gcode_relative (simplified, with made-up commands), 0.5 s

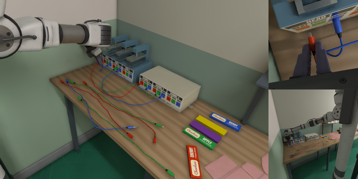R 805 350 49, 38 -6 -92, -8 -100 3, 10. Base. Camera 152 -550 631, 61 55 -58, 70 -71 6

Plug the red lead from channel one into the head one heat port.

G91 G1 X-12.2 Y-4.0 Z-26.2 A2.0 B-0.2 C3.7 S0.0
